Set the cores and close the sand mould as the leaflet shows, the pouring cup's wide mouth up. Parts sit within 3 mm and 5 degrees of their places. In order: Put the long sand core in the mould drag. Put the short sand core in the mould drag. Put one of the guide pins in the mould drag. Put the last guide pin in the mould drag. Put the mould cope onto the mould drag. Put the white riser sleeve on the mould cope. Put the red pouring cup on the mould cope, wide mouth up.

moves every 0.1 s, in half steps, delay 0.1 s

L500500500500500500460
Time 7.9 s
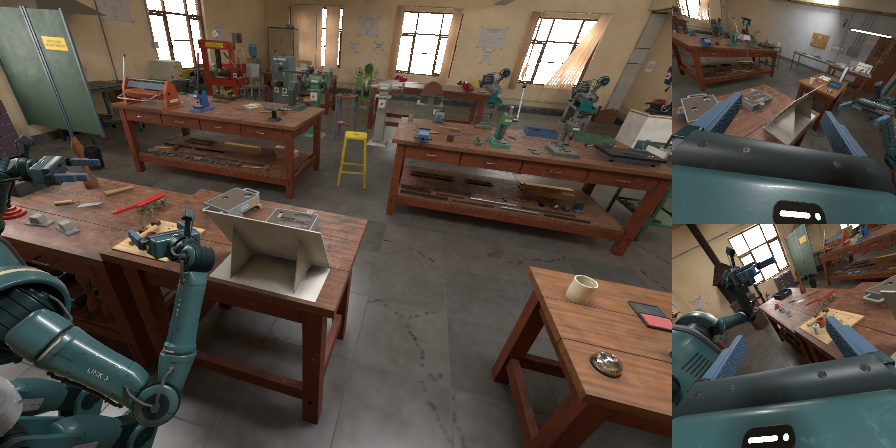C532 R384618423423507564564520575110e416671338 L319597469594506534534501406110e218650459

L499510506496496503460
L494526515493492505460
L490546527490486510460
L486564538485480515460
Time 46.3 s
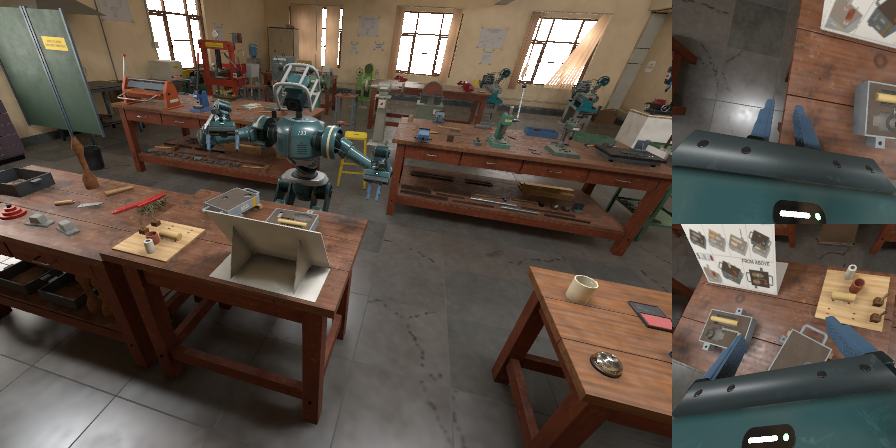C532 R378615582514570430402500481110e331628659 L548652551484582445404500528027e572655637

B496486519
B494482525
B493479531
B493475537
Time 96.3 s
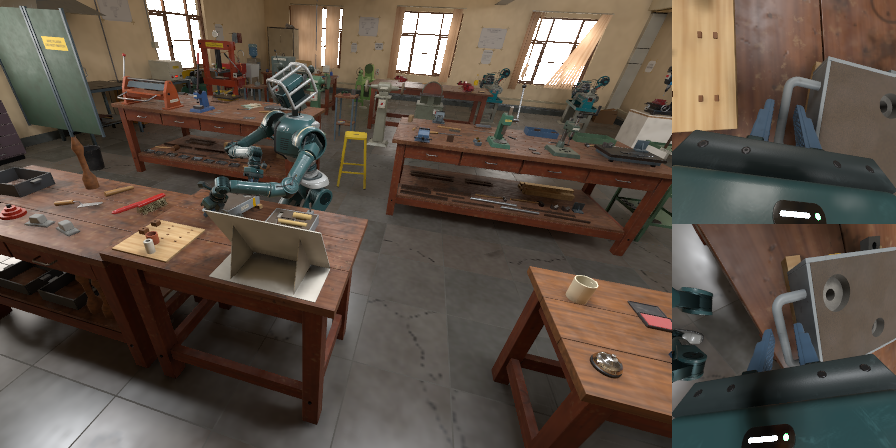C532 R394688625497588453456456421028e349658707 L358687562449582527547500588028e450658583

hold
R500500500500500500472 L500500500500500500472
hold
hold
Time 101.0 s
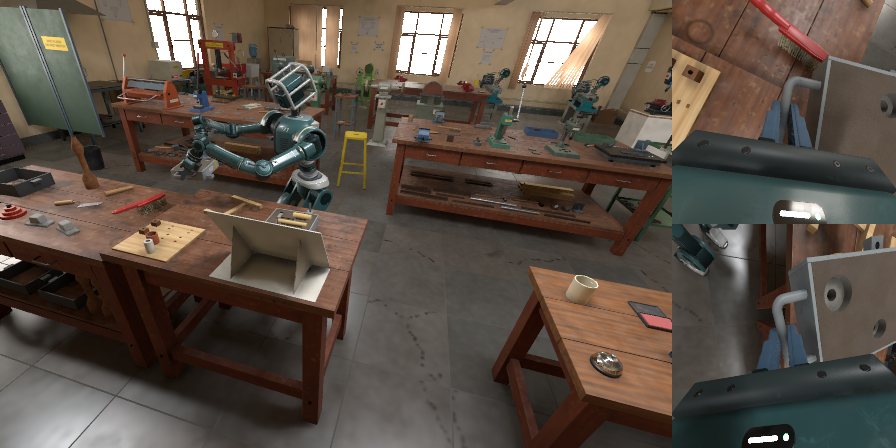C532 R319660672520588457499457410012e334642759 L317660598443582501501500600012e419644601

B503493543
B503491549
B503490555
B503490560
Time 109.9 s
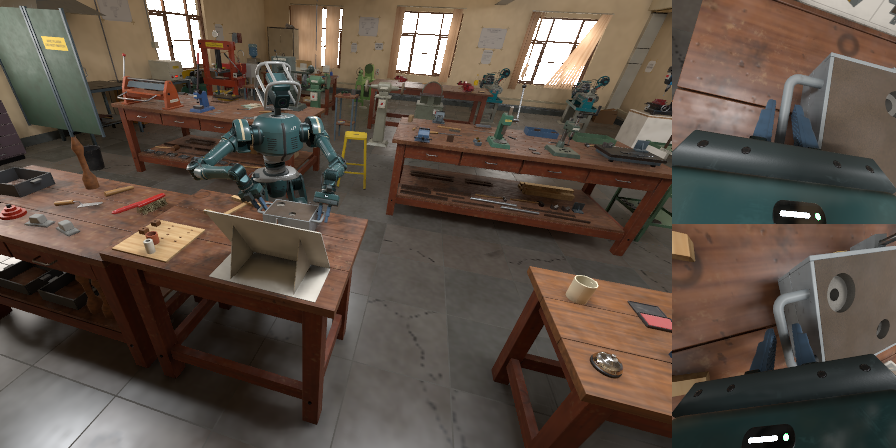C532 R422681567545589509588458480024e337650603 L494682549485582444403498523024e510653653

hold
R497496501 L500496500
R486470504 L500474500
R473440504 L500442500
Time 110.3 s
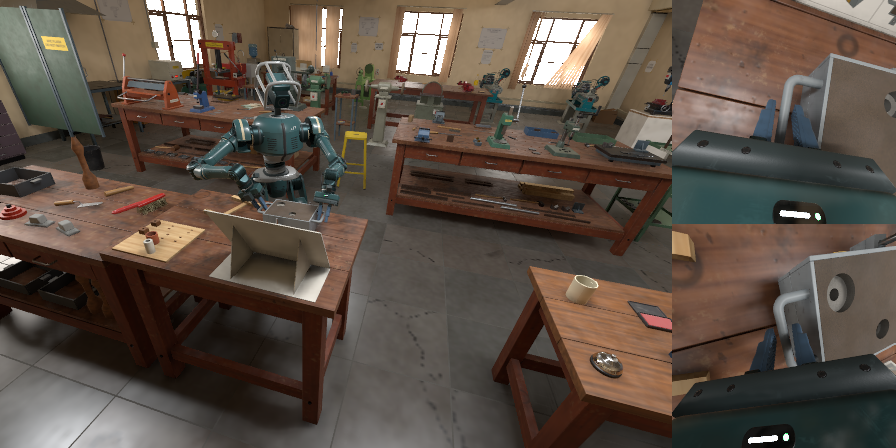C532 R422681567545589510588458480024e337649603 L494681549485582444403498523024e510653653

R461424497500502500500 L503416499
R454428489502504501500 L503408499e498458483
R465452485503516495500 L500404500
R482480483505530491500 L498408499
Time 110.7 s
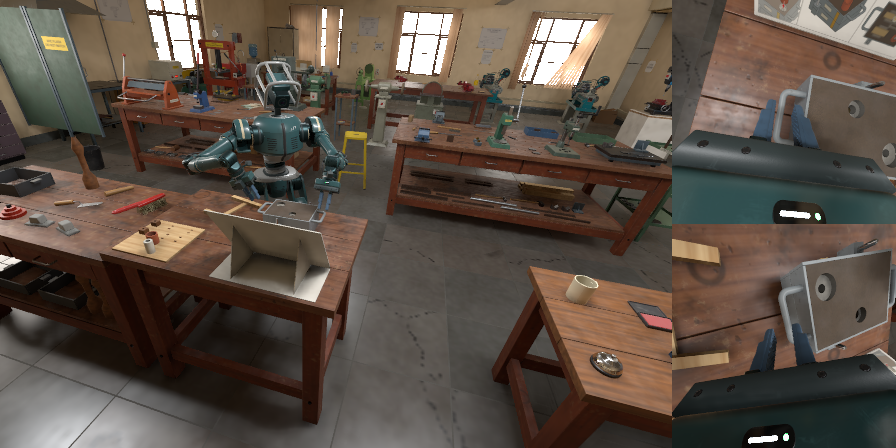C532 R413665566546589508587457477024e333643604 L494663549485582444403498523024e511646650

R491494484506536489500 L498422499
R491498479506536489530 L498446499
R487498474506536489500 L500472500
R486498472506536489500 L500490500
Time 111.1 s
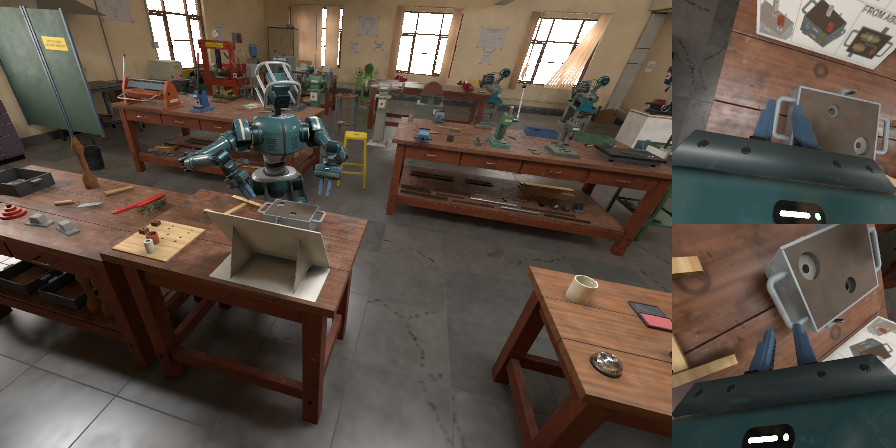C532 R411664562554584499574452453030e327643607 L494648549485582444403498523024e510636647

R484500471506534489500
R484500471504534488500
R484500471505536487500
R482500470506536489500
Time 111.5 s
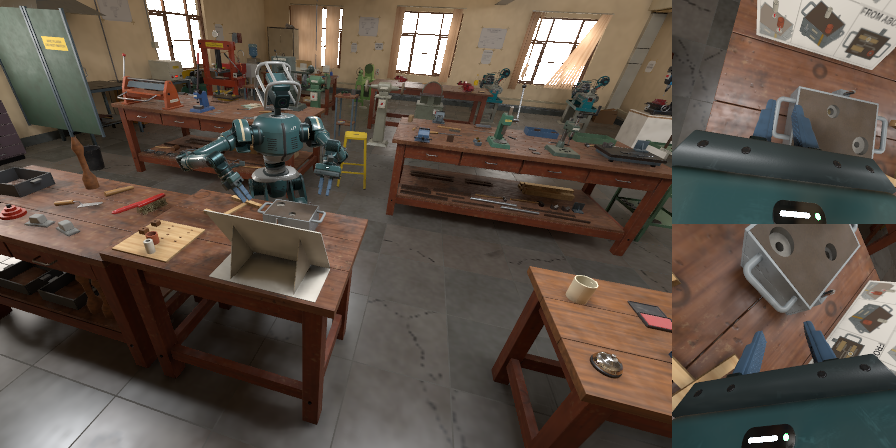C532 R407664555559580487555448434054e322642611 L494648549485582444403498523024e510635647

R482500470506536489500
R482500470506536489500
R482500470506536489500
R482500470504536488500
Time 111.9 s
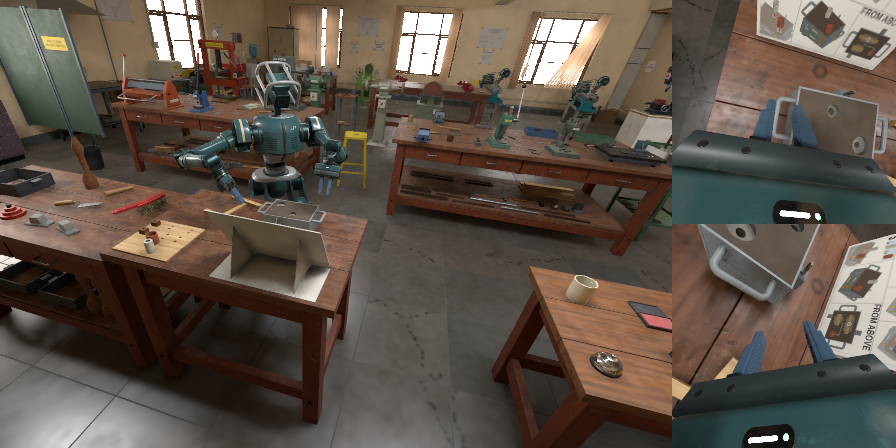C532 R403663549560575474530448420054e319641614 L494648549485582444403498523024e510635647

R482500470504536488500
R482500470506536489500
R481500472506534489500
R479502471506534489500
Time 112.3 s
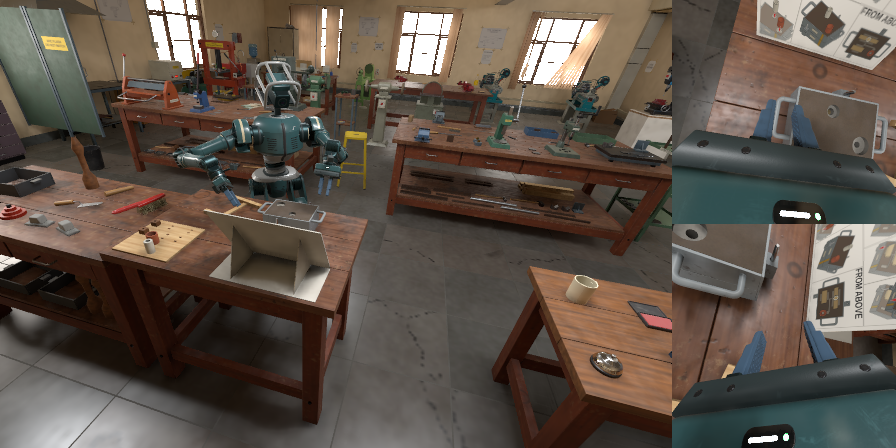C532 R399663542558571460502450413054e316640616 L494648549485582444403498523024e510635647

R479500471506536489500
R479500471506536489500
R479500472504536488500
R477502471505536491500
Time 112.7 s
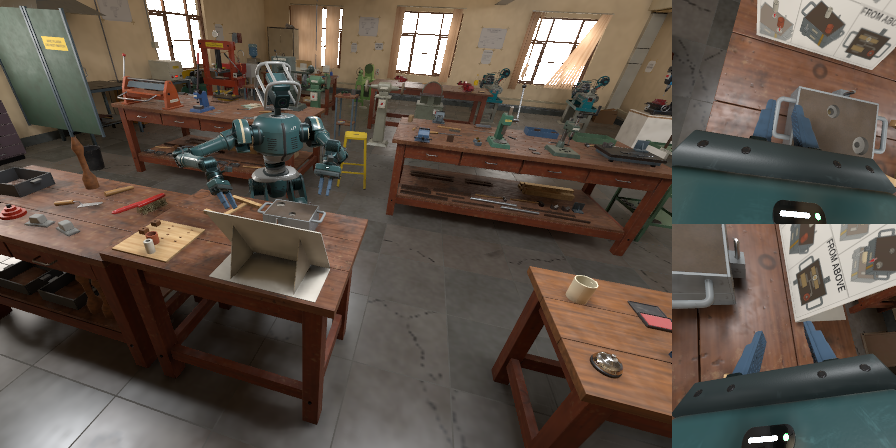C532 R394663536552568449475455414054e315640617 L494648549485582444403498523024e510635647

R479502472506536489500
R478500474506536489500
R477500476506536489500
R475500475504536488500
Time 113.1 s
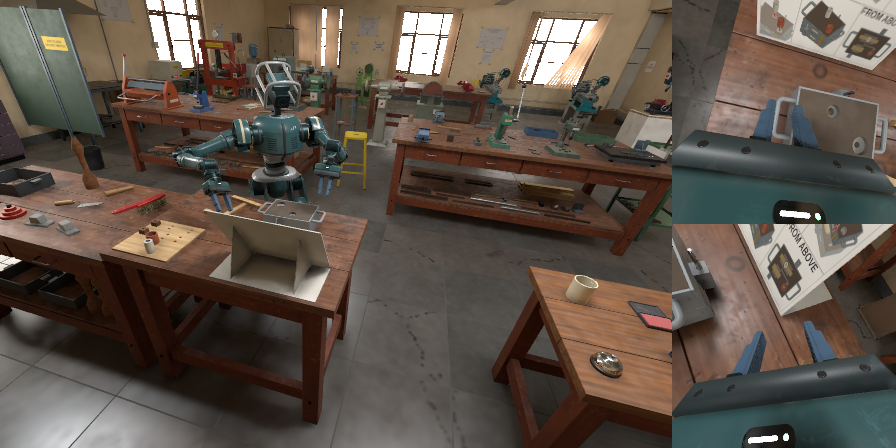C532 R389664530542567439449461423054e315640617 L494648549485582444403498523024e510635647

R475502475504536488500
R474502477506536489500
R476500478506536489500
R476500478506536489500
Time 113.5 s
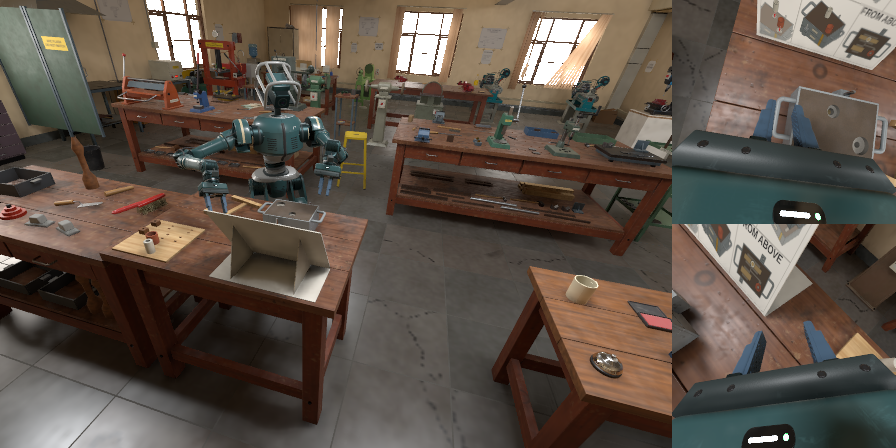C532 R384664525530566431427470439054e316642617 L494648549485582444403498523024e510635647

R473502479506536489500
R470502479506536489500
R463502476505534491500
R451502469505534491500
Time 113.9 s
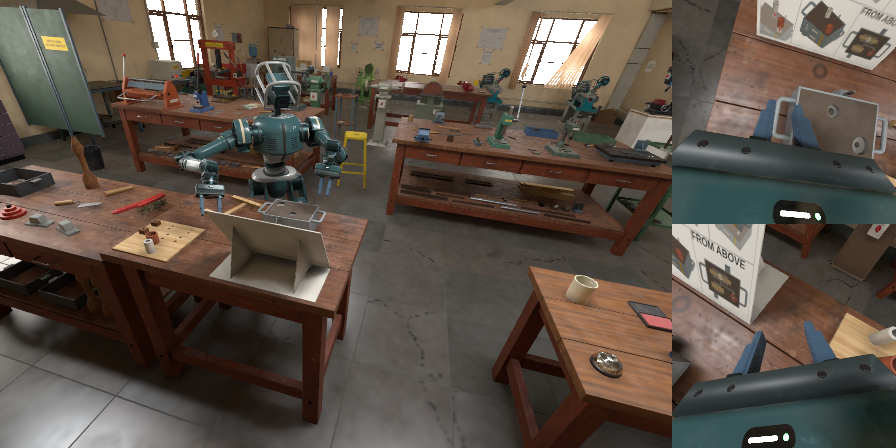C532 R377664520517567428411479460054e319644615 L494648549485582444403498523024e510635647

R432504458505532491500
R411506450505530491500
R399504452503528490500
R393504458505528491500
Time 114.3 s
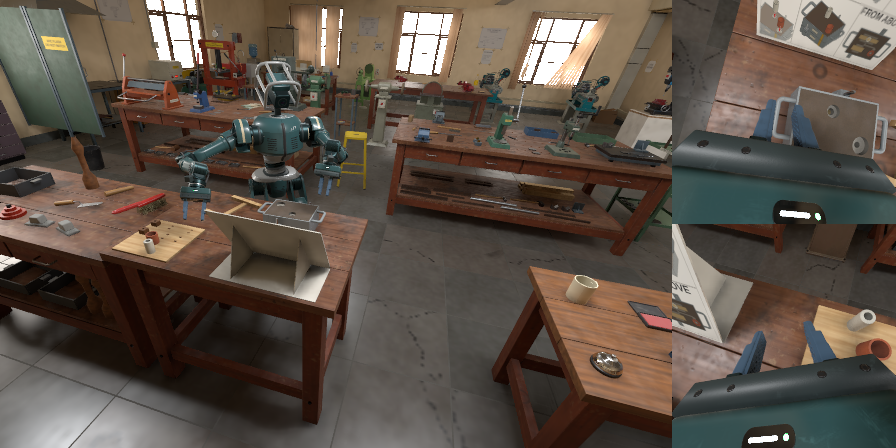C532 R361665511505569428403487481054e320644613 L494648549485582444403498523024e510635647

R391506462504528493500
R392506464504528493500
R394506465505528491500
R401508469505528491500
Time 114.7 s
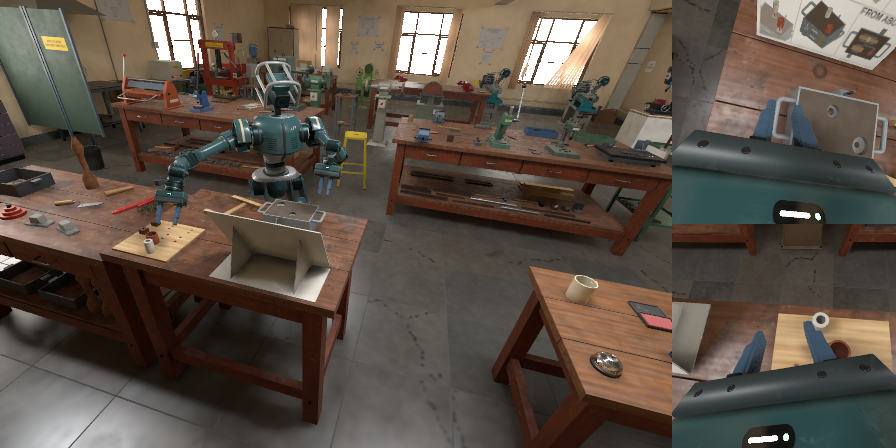C532 R337666503494572430400494502054e321643613 L494648549485582444403498523024e510635647

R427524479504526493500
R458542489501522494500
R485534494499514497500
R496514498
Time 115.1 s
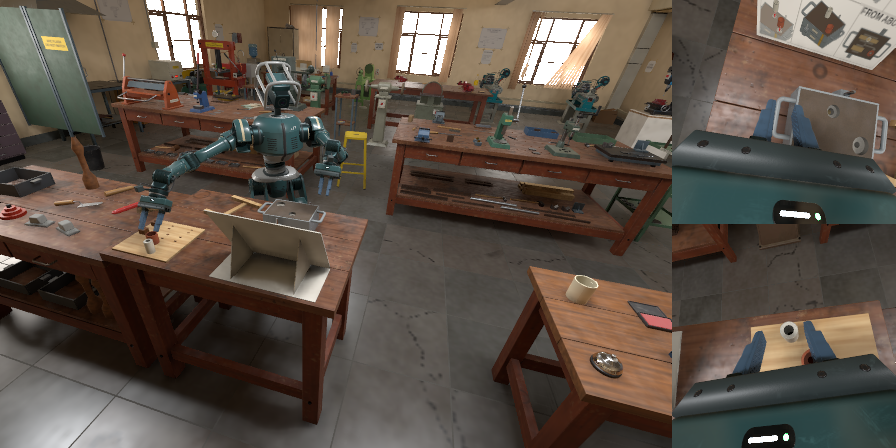C532 R323673499487574434402500519054e324643610 L494648549485582444403498523024e510635647

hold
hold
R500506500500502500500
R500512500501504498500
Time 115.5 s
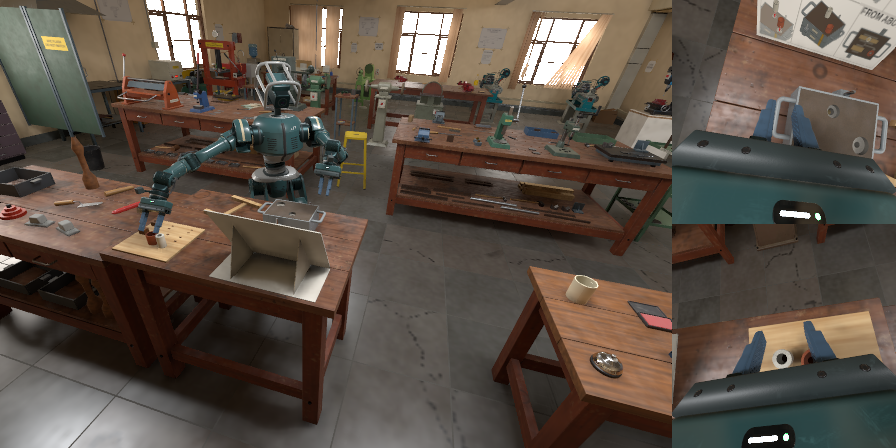C532 R323673499486574434402500521054e325644609 L494648549485582444403498523024e510635647

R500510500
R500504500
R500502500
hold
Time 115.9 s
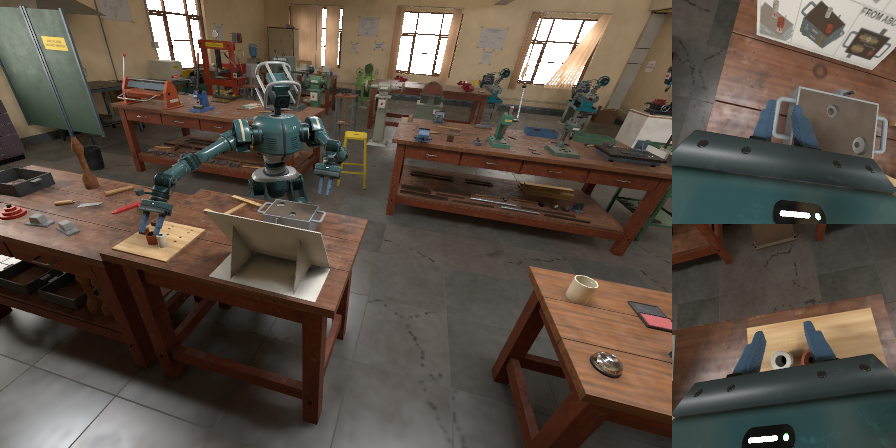C532 R323675499485574434403500522054e325644609 L494648549485582444403498523024e510635647

hold
R503500504500492500500
R503500506500482500500
R502500508500474500500
R504500509500466500500
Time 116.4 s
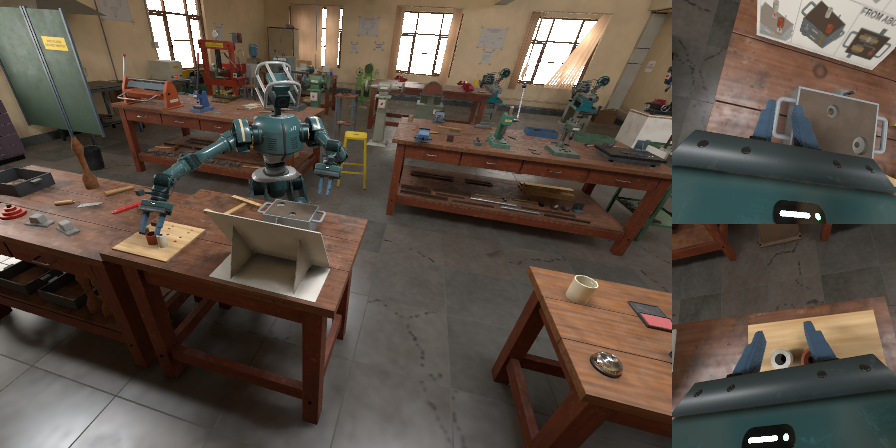C532 R323675499489574433401500516054e324644610 L494648549485582444403498523024e510635647

R506498510500462500500
R503500511501464498500
R505500512501464498500
R505500512500462500500
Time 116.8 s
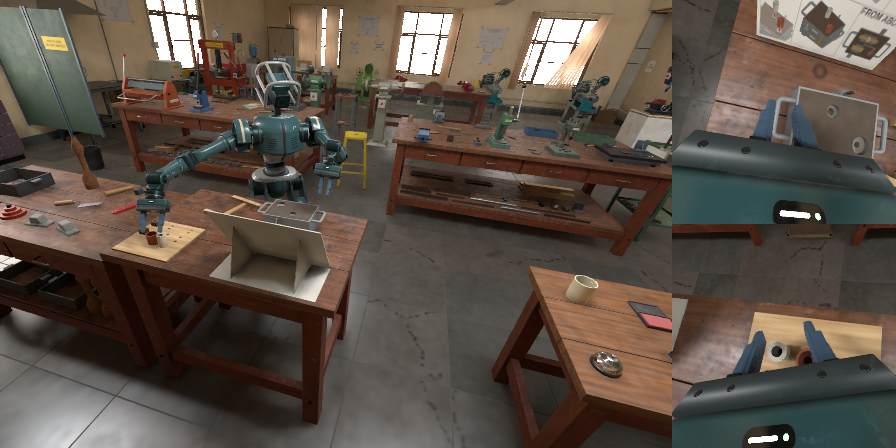C532 R324675502507574433401500490054e320643613 L494648549485582444403498523024e510635647

R505498512500462500500
R505500512500462500500
R505500512500462500500
R506500515500462500500
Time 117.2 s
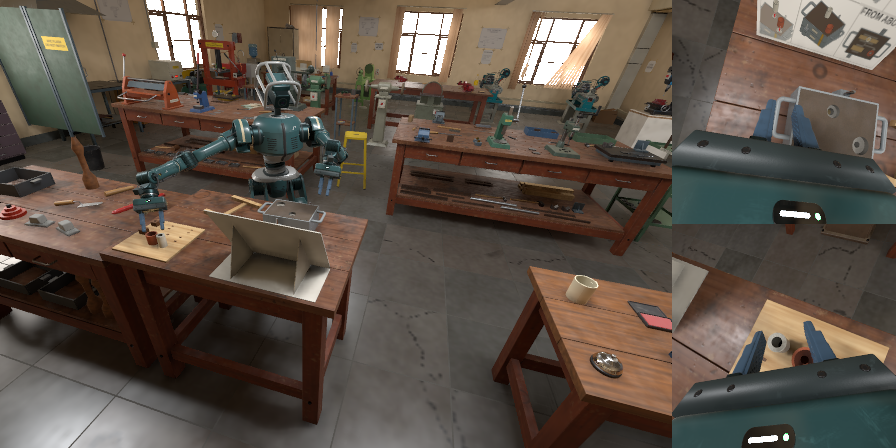C532 R325675504525574438407500462054e321643612 L494648549485582444403498523024e510635647

R506498515500462500500
R502498513500464500500
R503500511500468500500
R504500509500474500500
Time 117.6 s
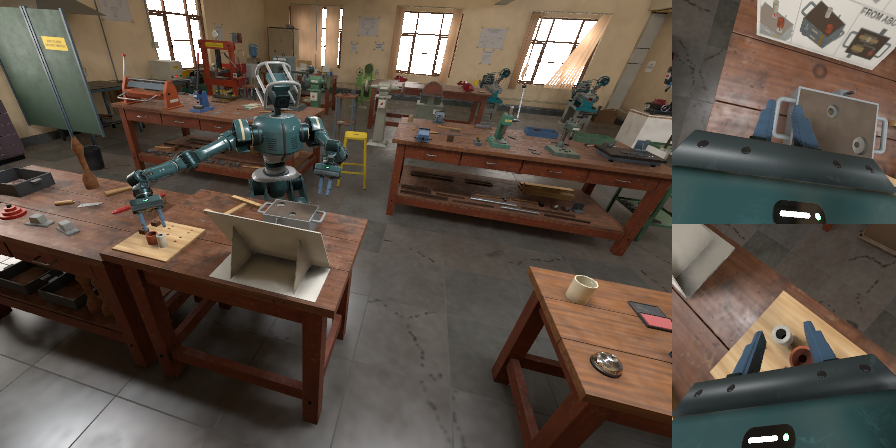C532 R326675507542574448422500438054e326640608 L494648549485582444403498523024e510635647

R502500508500482500500
R502500505499490502500
hold
R498500499
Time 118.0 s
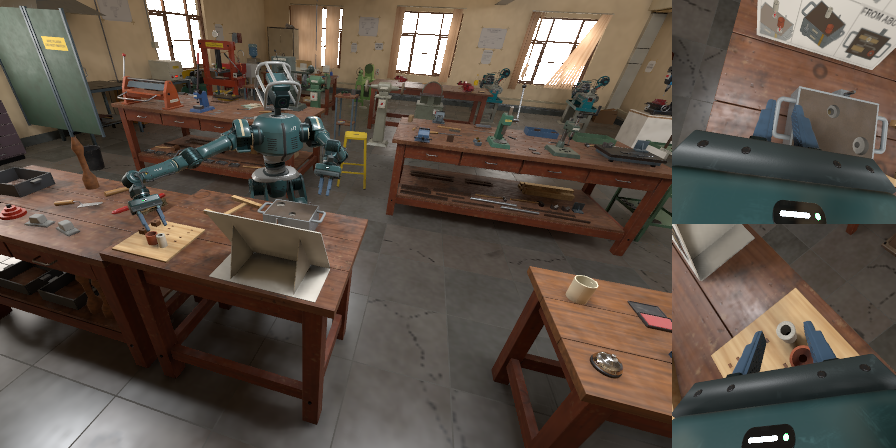C532 R327675509549574454431500427054e331635603 L494648549485582444403498523024e510635647

hold
hold
hold
R506502494502508501500
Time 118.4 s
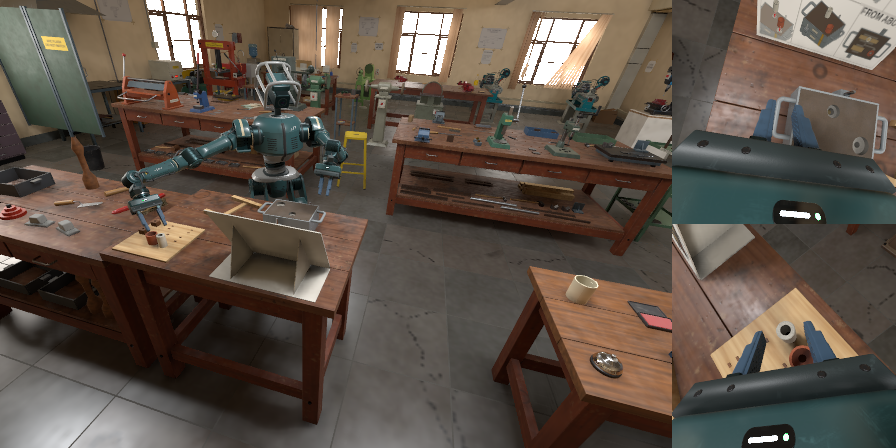C532 R327675509549574454432500427054e331635603 L494648549485582444403498523024e510635647

R511502488502518501500
R512506486500522500500
R511510488501522498500
R509526491501514498500
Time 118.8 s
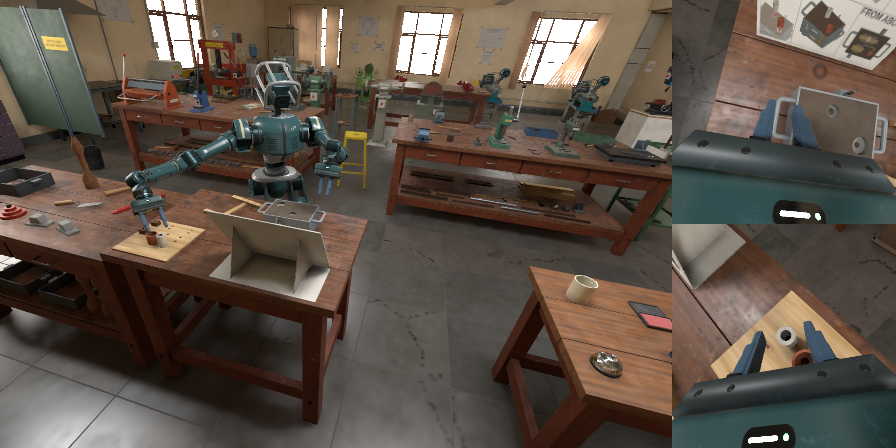C532 R328676507543575449424500435054e328640606 L494648549485582444403498523024e510635647

R505542496500506500500
R501546498
R500542500
R500530500
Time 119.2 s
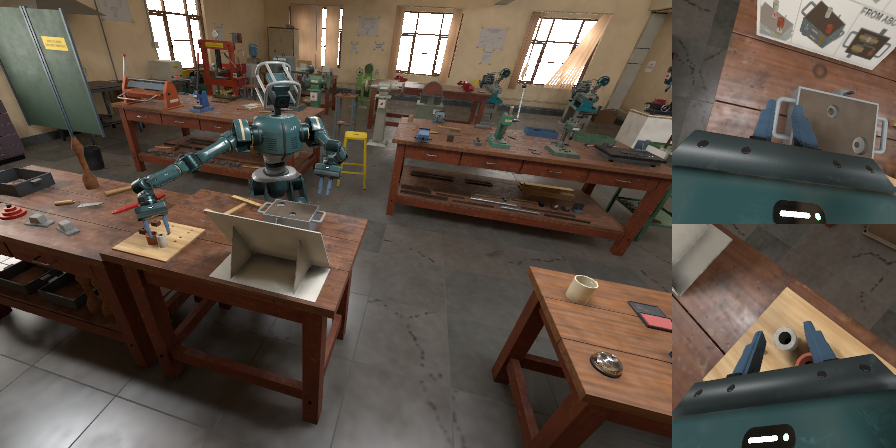C532 R330683505540575447420500440054e328644607 L494648549485582444403498523024e510635647

R500518500
R500508500
hold
hold
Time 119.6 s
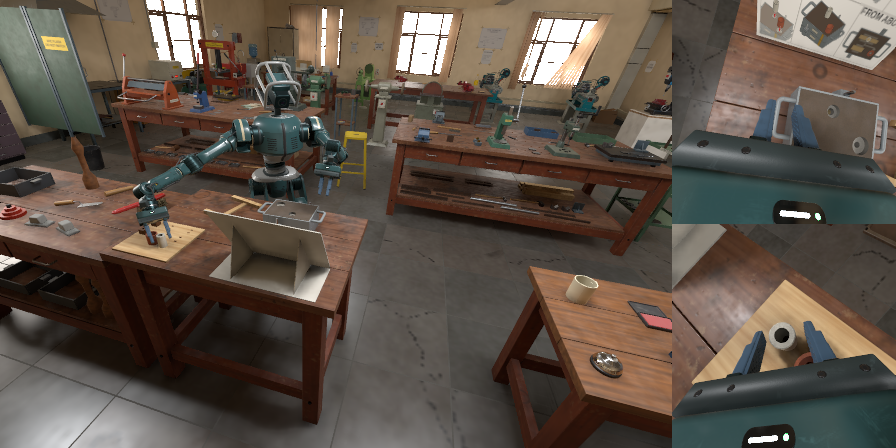C532 R330688505540575447420500440054e329645607 L494648549485582444403498523024e510635647

R500500500500500500494
hold
R500500500500500500494
hold
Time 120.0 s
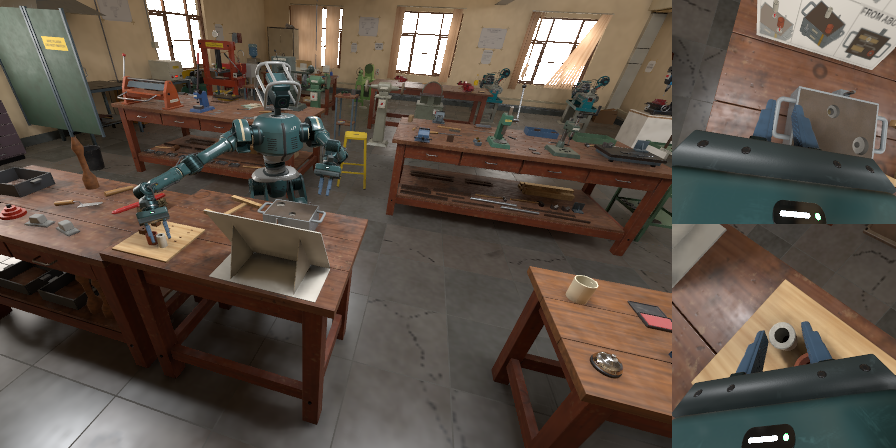C532 R330688505540575447420500440048e329645607 L494648549485582444403498523024e510635647

R500498500500500500494
hold
R500500500500500500494
hold
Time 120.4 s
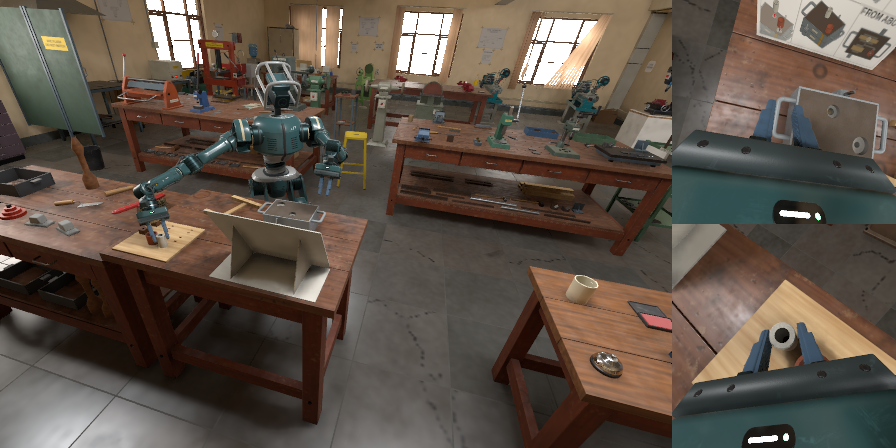C532 R330688505540575447420500440036e329645607 L494648549485582444403498523024e510635647

R500500500500500500494
hold
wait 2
R502468501
R510438503
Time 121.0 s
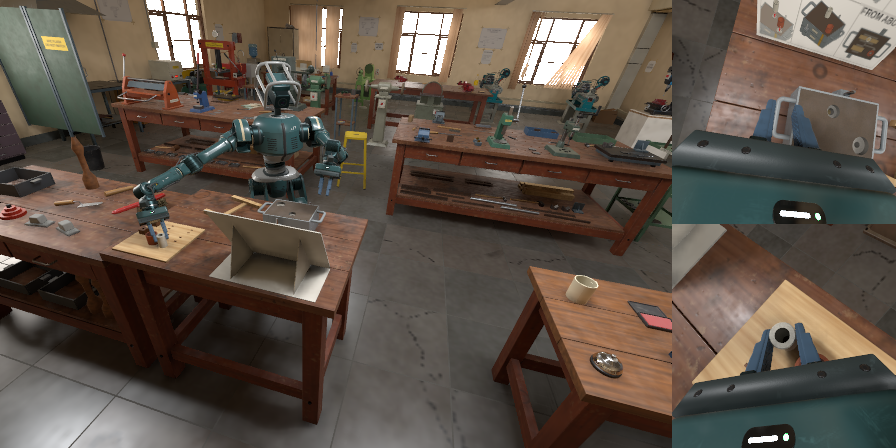C532 R330687505540575447420501440031e329645607 L494648549485582444403498523024e510635647

R541438513
R575460525
R594476533
R597482535
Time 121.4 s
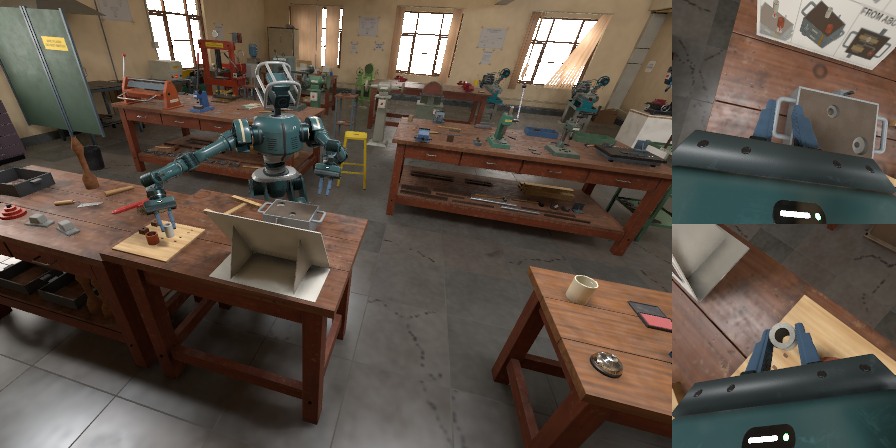C532 R341676509539575447420500440031e322644612 L494648549485582444403498523024e510635647

R600486534
R600486534
R600484534
R598484533
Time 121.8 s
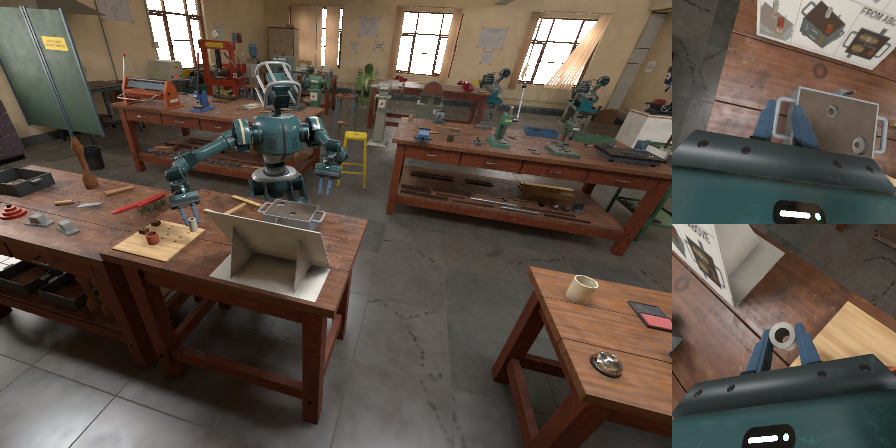C532 R363672516540575447420500440031e318644616 L494648549485582444403498523024e510635647

R598484533
R599486531500500500500
R599484531
R598484533
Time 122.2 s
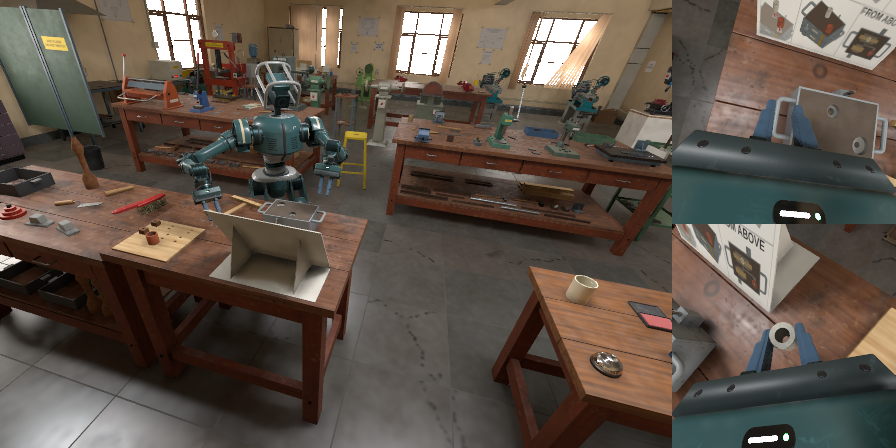C532 R385669523540575447420500440031e321646613 L494648549485582444403498523024e510635647

R598484533
R598484533
R598486533
R599484531
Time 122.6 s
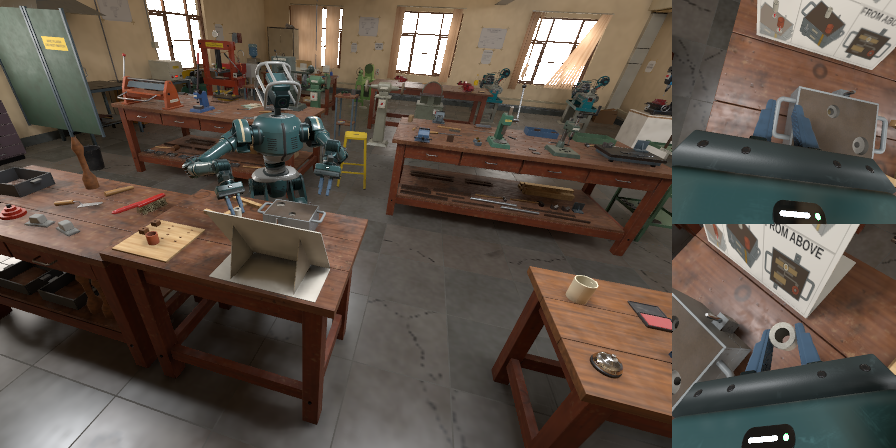C532 R407666530540575447420500440031e330649607 L494648549485582444403498523024e510635647

R601484532
R600484534
R598484533
R598484533
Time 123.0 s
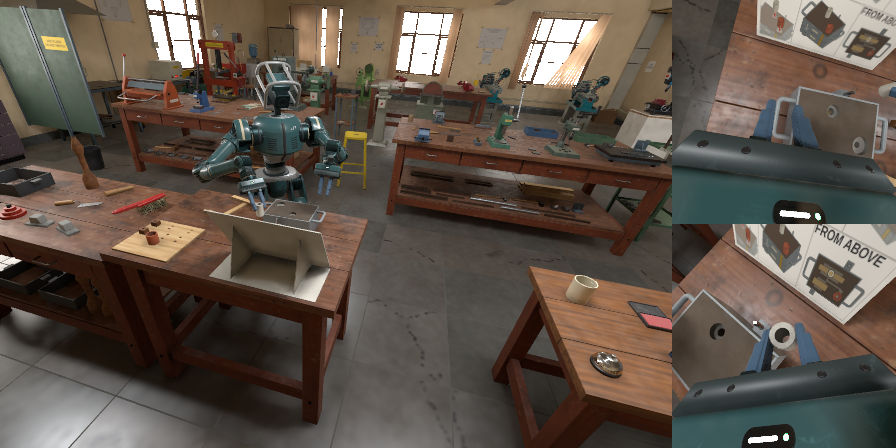C532 R431662538540575447420500440031e349652599 L494648549485582444403498523024e510635647

R598486533
R598486533
R595488531
R585492528e577500496
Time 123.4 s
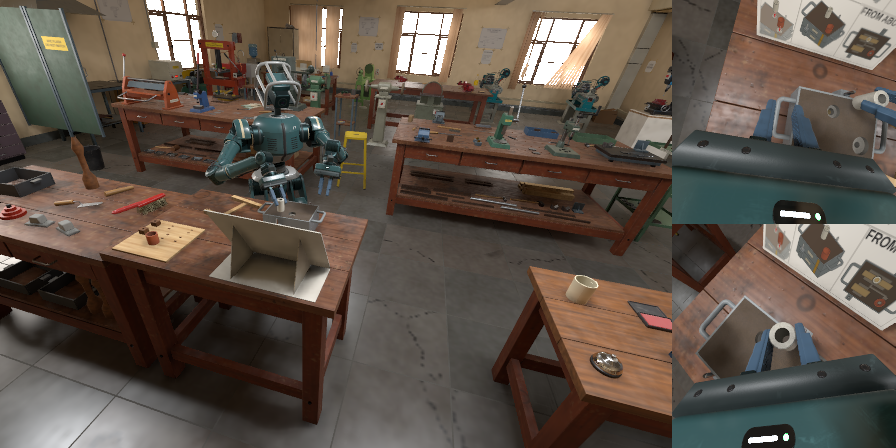C532 R451659544540575447420500440031e362651596 L494648549485582444403498523024e510635647

R554508518
R521522507
R502522501
R497512501
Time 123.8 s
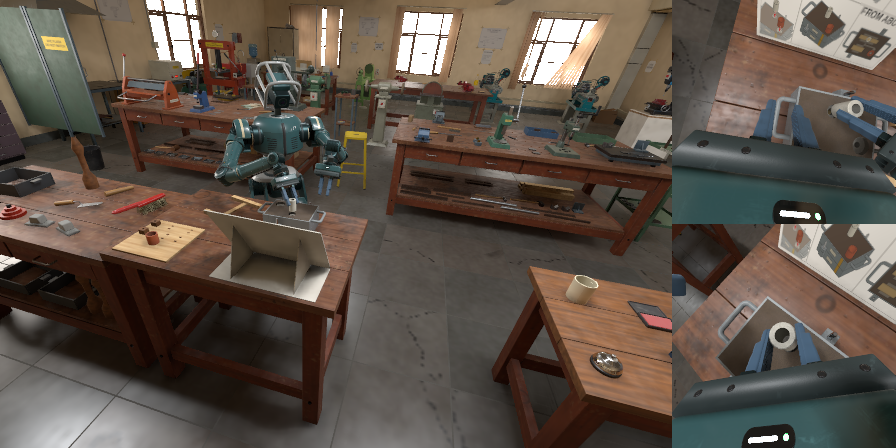C532 R460661547540575447420500440031e373652596 L494648549485582444403498523024e510635647

R499504502
hold
hold
R500512500
R499522502
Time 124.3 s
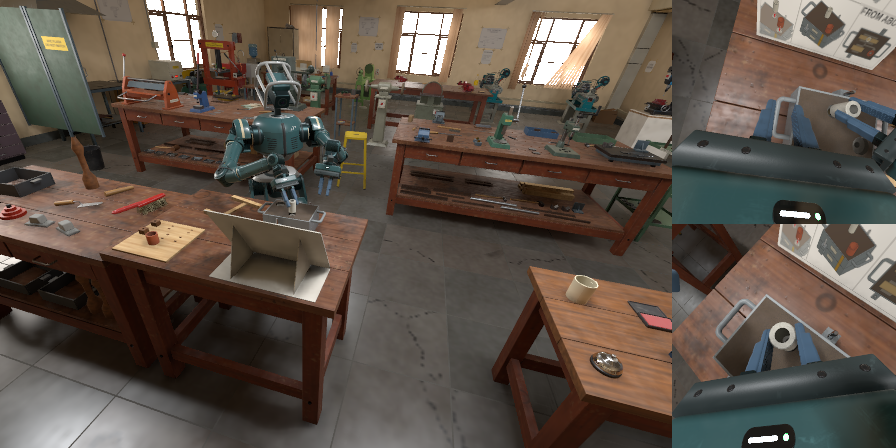C532 R460662547540574447420500440031e373653596 L494648549485582444403498523024e510635647

R497522501
R500518500
R500516500
R500516500
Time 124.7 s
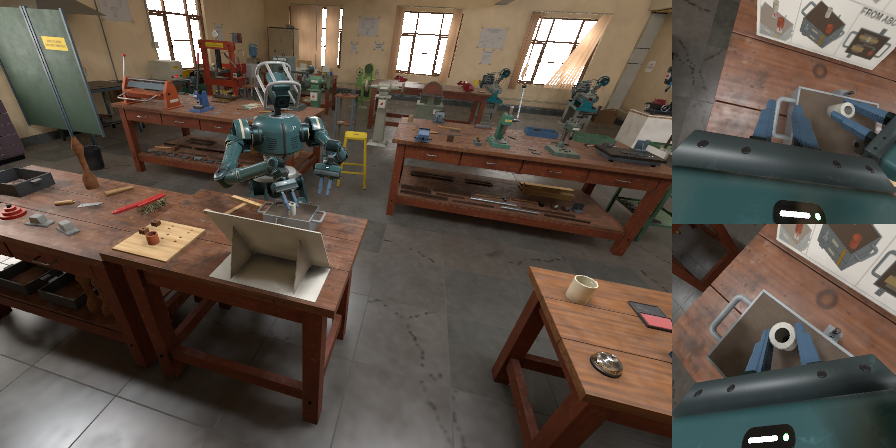C532 R460667547540574447420500440031e372656597 L494648549485582444403498523024e510635647

R500510500
hold
R500504500502500501500
hold
R500504500502500501515
